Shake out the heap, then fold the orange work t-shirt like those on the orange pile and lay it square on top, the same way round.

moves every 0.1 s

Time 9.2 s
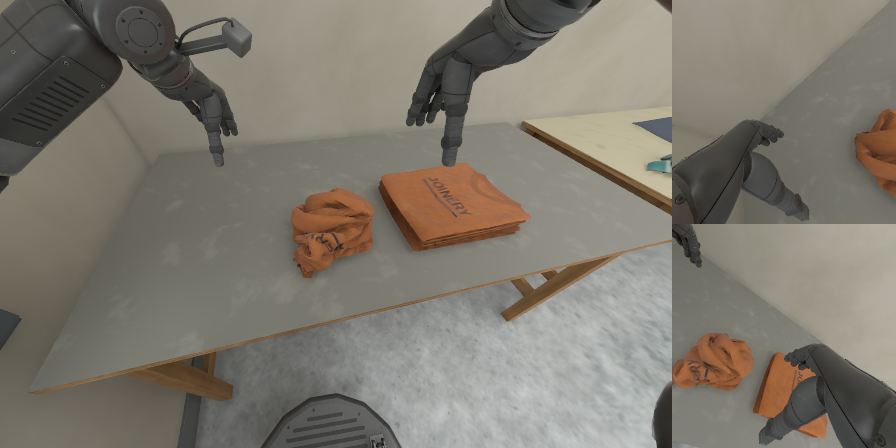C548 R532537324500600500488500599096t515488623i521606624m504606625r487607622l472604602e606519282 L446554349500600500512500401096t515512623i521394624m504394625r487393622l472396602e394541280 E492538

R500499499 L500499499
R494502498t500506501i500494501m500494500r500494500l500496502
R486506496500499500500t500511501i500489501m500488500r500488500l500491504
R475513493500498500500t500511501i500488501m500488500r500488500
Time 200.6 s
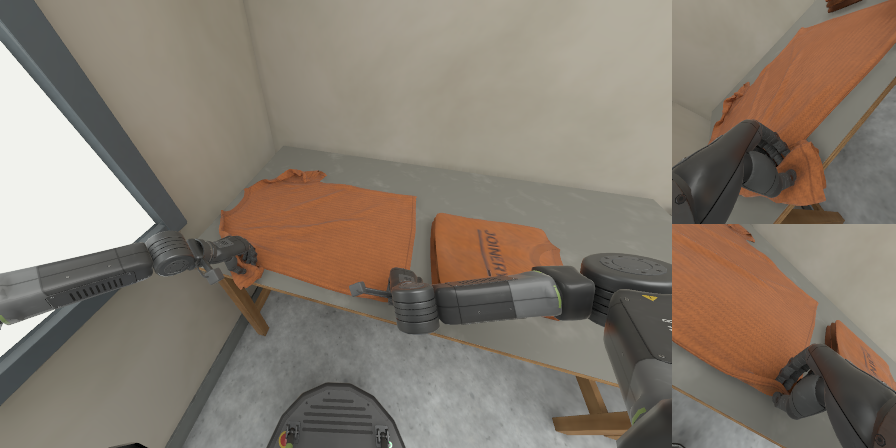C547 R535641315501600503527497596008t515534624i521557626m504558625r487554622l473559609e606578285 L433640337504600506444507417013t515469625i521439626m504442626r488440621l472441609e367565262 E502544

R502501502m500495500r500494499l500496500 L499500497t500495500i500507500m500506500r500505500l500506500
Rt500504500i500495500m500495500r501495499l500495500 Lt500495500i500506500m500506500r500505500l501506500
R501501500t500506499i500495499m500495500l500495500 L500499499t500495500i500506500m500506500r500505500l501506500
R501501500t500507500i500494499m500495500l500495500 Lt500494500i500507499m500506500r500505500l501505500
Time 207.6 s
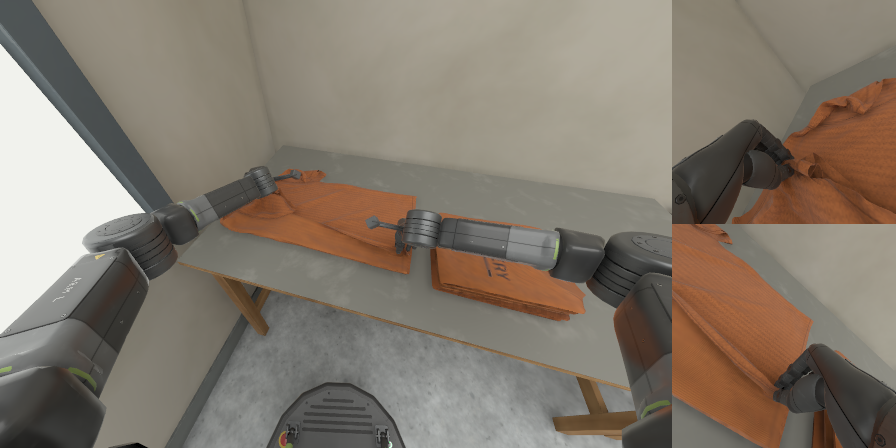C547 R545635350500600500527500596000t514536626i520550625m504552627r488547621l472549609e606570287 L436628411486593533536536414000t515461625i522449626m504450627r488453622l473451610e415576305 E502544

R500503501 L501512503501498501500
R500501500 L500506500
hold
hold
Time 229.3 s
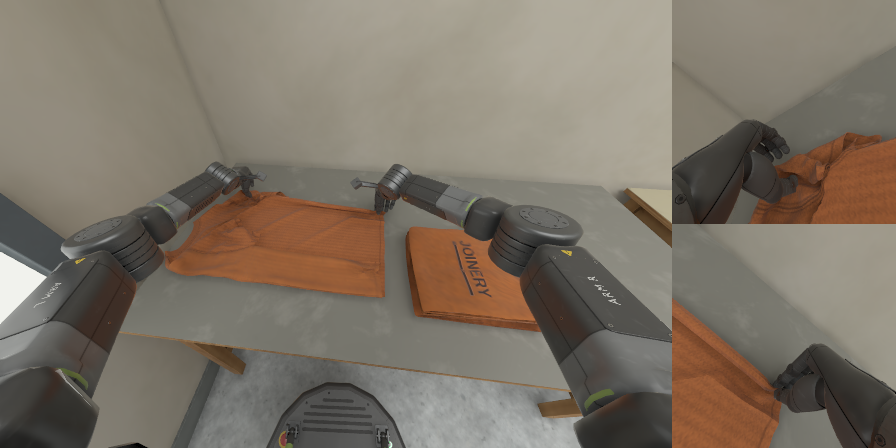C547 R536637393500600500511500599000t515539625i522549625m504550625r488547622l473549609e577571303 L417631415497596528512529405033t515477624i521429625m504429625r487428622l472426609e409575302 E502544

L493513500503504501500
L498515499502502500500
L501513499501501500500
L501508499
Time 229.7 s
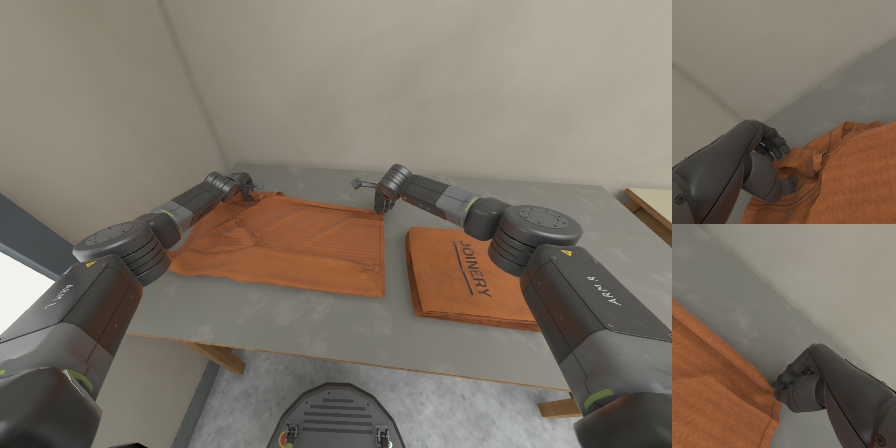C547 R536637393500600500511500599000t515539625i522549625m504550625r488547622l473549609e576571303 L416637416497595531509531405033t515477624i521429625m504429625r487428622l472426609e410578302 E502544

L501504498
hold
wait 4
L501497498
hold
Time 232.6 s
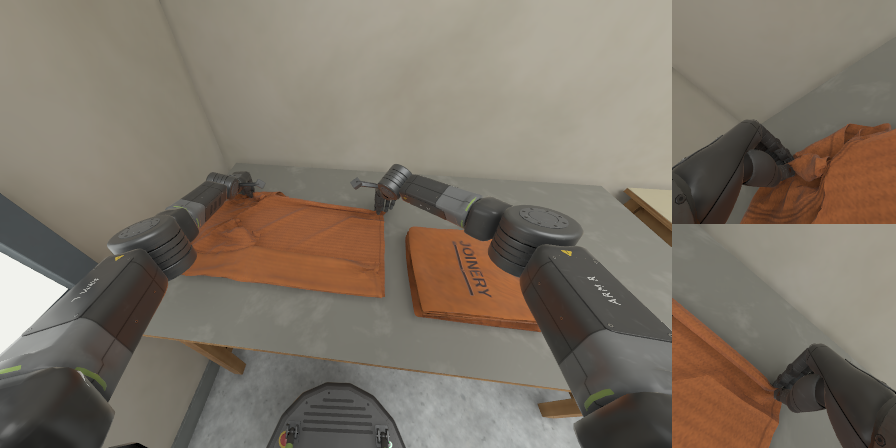C547 R536637393500600500511500599000t515539625i522549625m504550625r488547622l473549609e576571303 L416638419497595531509531405000t515462626i521448626m504450627r487453622l472451609e420578306 E502544

Lt504465483i497519491m501512493
hold
hold
Lm503509495
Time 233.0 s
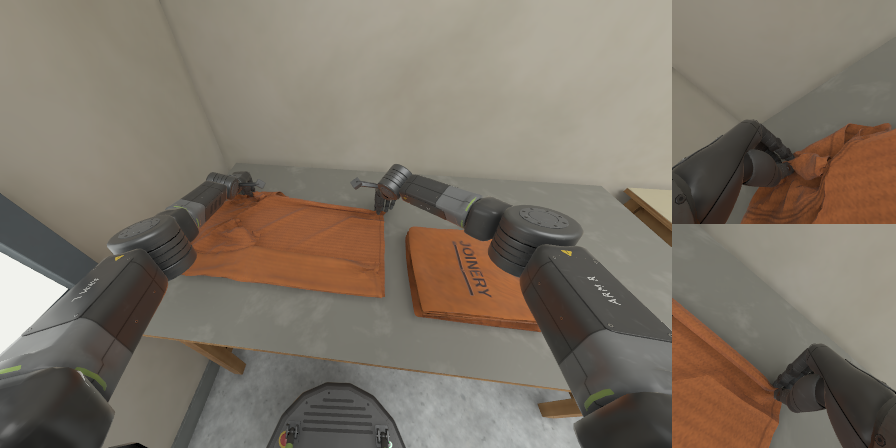C547 R536637393500600500511500599000t515539625i522549625m504550625r488547622l473549609e576571303 L416638419497595531509531405000t516459625i524448626m502453626r487453622l472451609e420578306 E502544

hold
hold
hold
hold
L499493498
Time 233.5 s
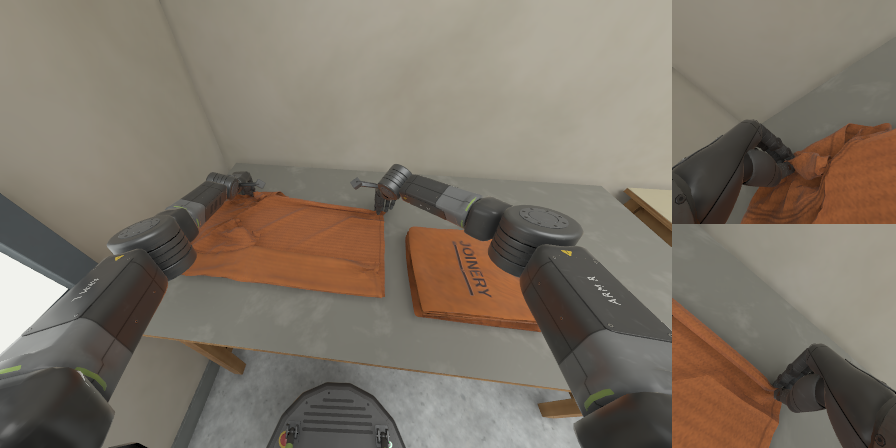C547 R536637393500600500511500599000t515539625i522549625m504550625r488547622l473549609e576571303 L416638419497595531509531405000t517458625i524448626m506451626r487453622l472451609e420578306 E502544

L497488498500499500500
R500498499 L495481498
R499497498 L494477499500499500500
R499496498 L493474499500498500500
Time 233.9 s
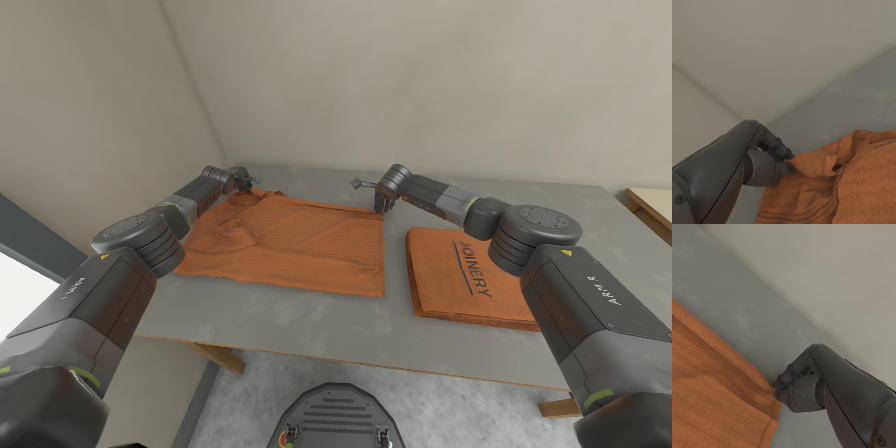C547 R536636393500600500511500599000t515539625i522549625m504550625r488547622l473549609e576571303 L414632419496595531510531405000t517458625i524448626m506451626r487453622l472451609e416576305 E502544

R500495498 L494474499
R501494497 L494474498500498500500
R500493496 L495475496
R499491494 L495475494499498499500
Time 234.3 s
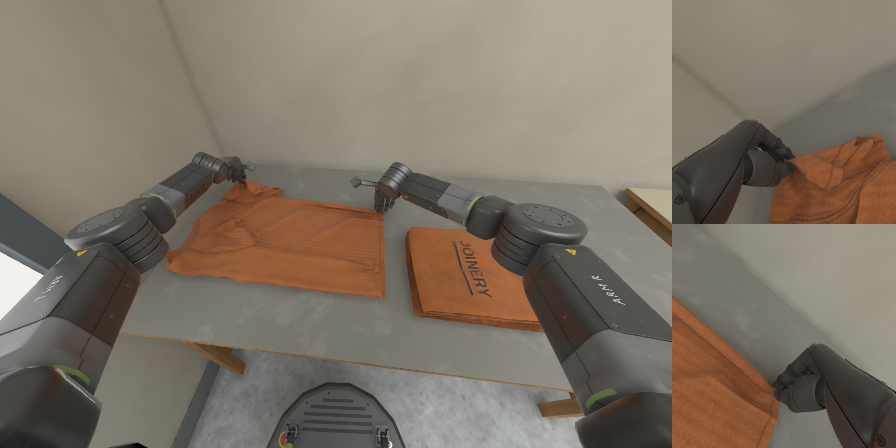C547 R536635392500600500511500599000t515539625i522549625m504550625r488547622l473549609e577570303 L411622419496595530513531406000t517458625i524448626m506451626r487453622l472451609e410571304 E502544

R499490492 L494476491498498499500e484486495
R499489489 L494478488498498500500
R499489488 L495479485498498500500
R498490488 L496481482498499500500
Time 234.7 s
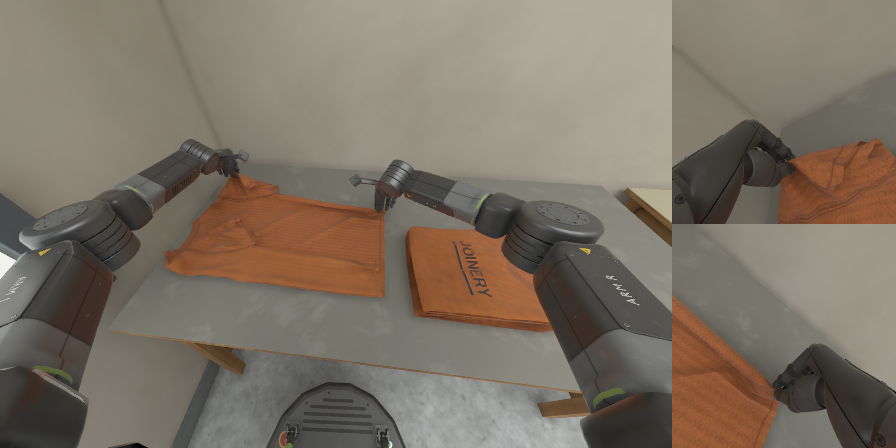C547 R535631388500600500511500599000t515539625i522549625m504550625r488547622l473549609e581568302 L408614415495596528516528405000t517458625i524448626m506451626r487453622l472451609e402566301 E502544

R499491488 L496483480497500499500t502469485
R499493488 L496486479497500499500
R499494488 L497487478497500499500
R499495489 L498489477497500500500
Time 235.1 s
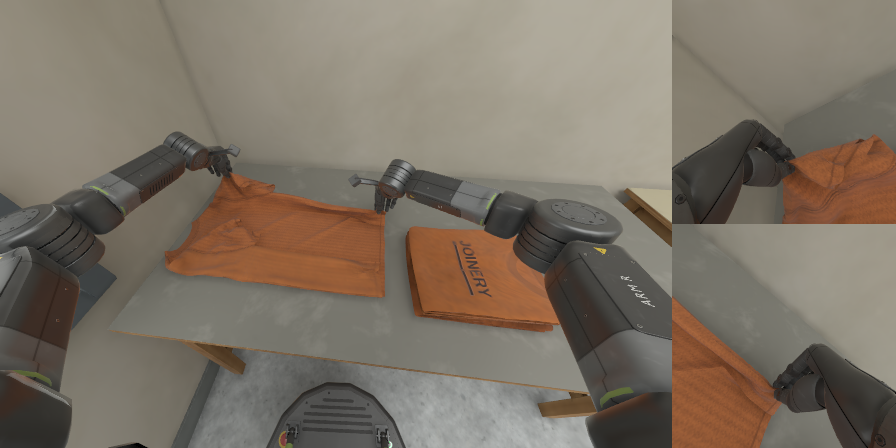C547 R534628384500600500512500599000t515539625i522549625m504550625r488547622l473549609e585566301 L406608407496597524516524404000t517458625i524448626m506451626r487453622l472451609e393564295 E502544

R499496489 L499492477497500500500
R499497491 L499494480
R500498493 L500497485498500499500i495520491
L501498491
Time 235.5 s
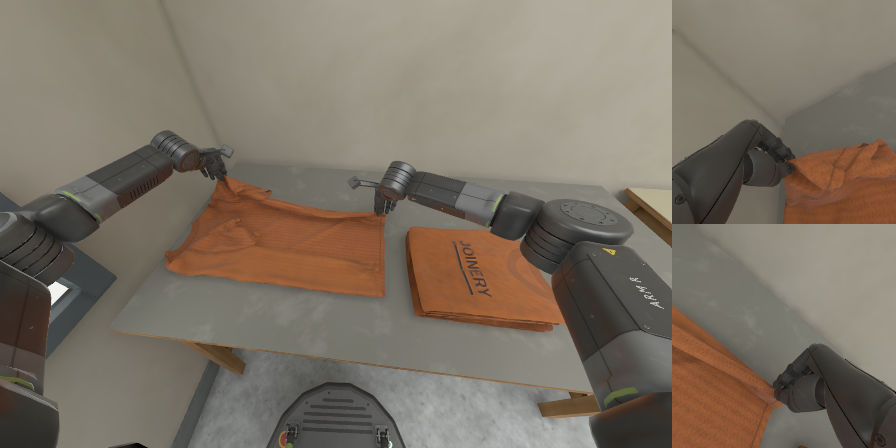C547 R533627381500600500511500599000t515539625i522549625m504550625r488547622l473549609e587566300 L405606400496598521517522404000t517458625i524448626m506451626r487453622l472451609e387563290 E502544

hold
hold
hold
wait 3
L501498500
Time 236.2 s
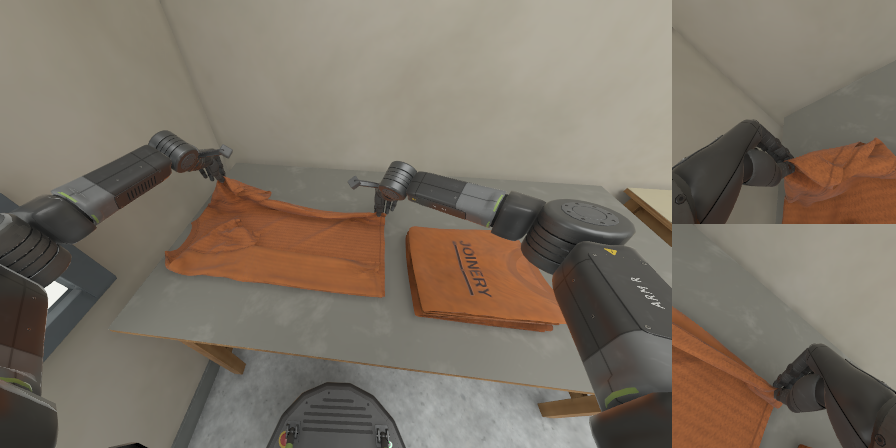C547 R534627381500600500511500599000t515539625i522549625m504550625r488547622l473549609e587566300 L406607399497598520517521404000t517458625i521446627m506451627r487453622l472451609e386562290 E502544

hold
hold
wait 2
R501499497 L500498494499501500500
R500499495 L500499489498502500500
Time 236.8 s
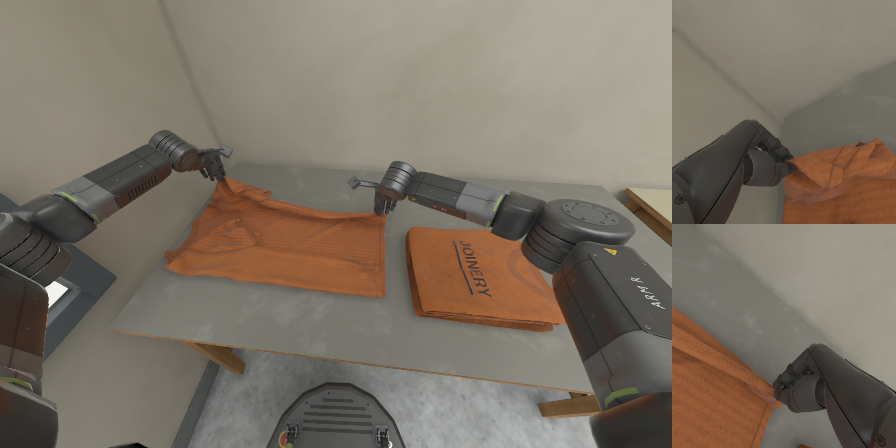C547 R533627380500600500511500599000t515539625i522549625m504550625r488547622l473549609e587566300 L406606398497598520516520403000t517458625i521446627m506451627r487453622l472451609e386562290 E502544

R500499493 L499499482497503500500e490495491
R500499492 L498501478496503500500
R501500491 L497501476495503500500
R501500491 L498504476495504499500
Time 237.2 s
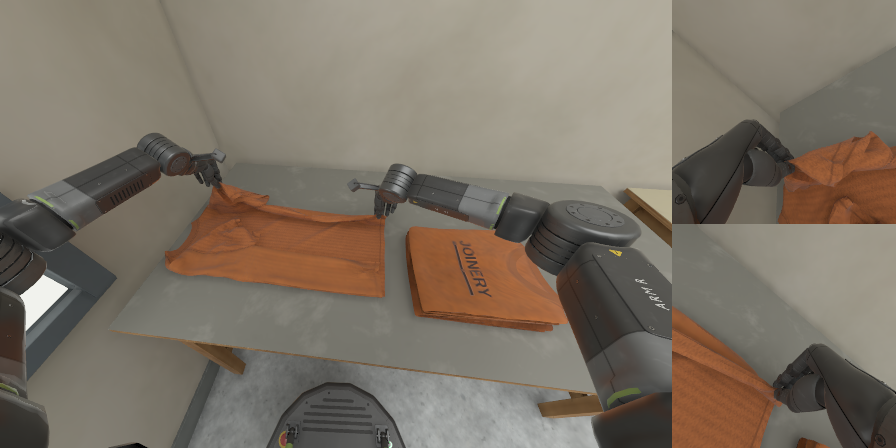C547 R533627378500600500511500599000t515539625i522549625m504550625r488547622l473549609e589566300 L405607391498599515512515402000t517458625i521446627m506451627r487453622l472451609e381561285 E502544

R500501491 L498504477495504499500
R500501491 L498506477494504499500
R499502490 L499506477494504500500
R500502490 L499507477494505500500
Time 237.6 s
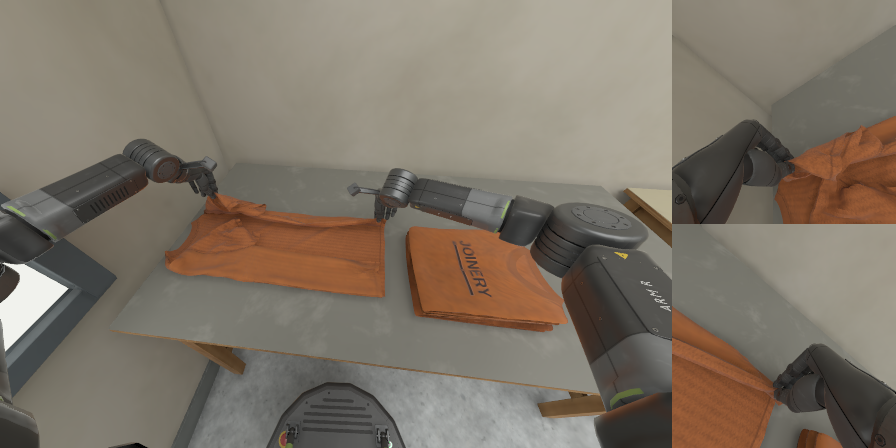C547 R533628374500600500511500599000t515539625i522549625m504550625r488547622l473549609e590566299 L404610381499600508507508401000t517458625i521446627m506451627r487453622l472451609e377561279 E502544

R500503490 L499509479494505500500
R501504490 L498511480493505499500
R500505491 L498513481493505500500
R500506491 L499515483493505500500
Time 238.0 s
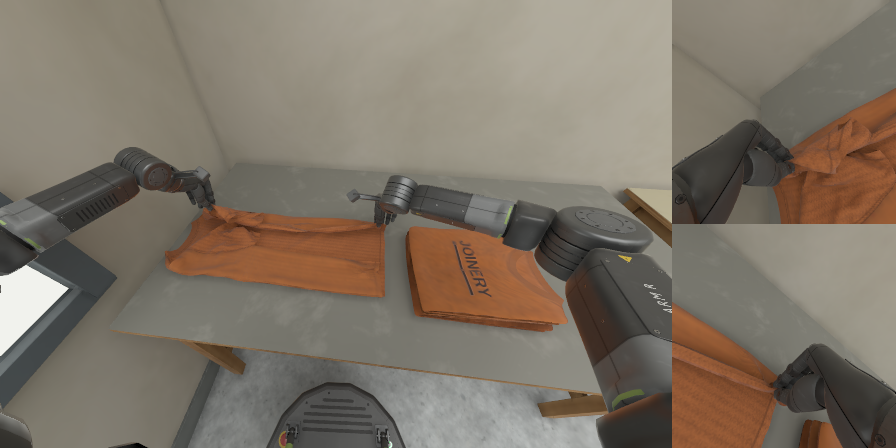C547 R533630371500600500512500599000t515539625i522549625m504550625r488547622l473549609e592567298 L402615373500600499500499400000t517458625i521446627m506451627r487453622l472451609e374561276 E502544

R499506492 L500517485493504500500
R500507493 L500519487494504500500
R500508494 L500520489495503500500
R501509494 L499520491496502500500e501502501
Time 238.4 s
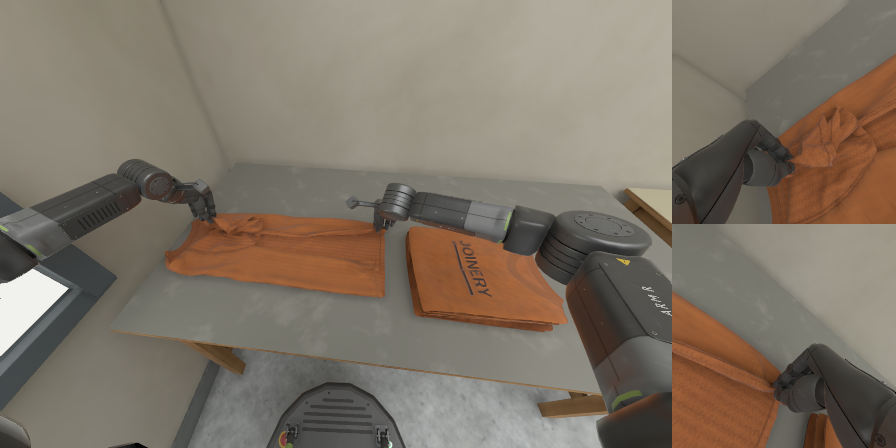C547 R532633368500600500511500599000t515539625i522549625m504550625r488547622l473549609e593569297 L402623368500600490494490401000t517458625i521446627m506451627r487453622l472451609e374563275 E502544

R501508496 L500517494496502500500
R501505497 L501512496
hold
L501501498
